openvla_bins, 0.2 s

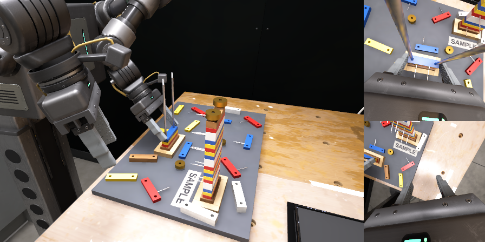R -122 43 380, 30 80 52, 24 46 -85, 60. L -41 27 707, 60 78 18, -35 45 -82, 79. Base. Camera 436, -1 -88 -48

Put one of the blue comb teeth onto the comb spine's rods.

128 128 128 128 128 128 138 128 128 128 128 128 128 218 128 128 128
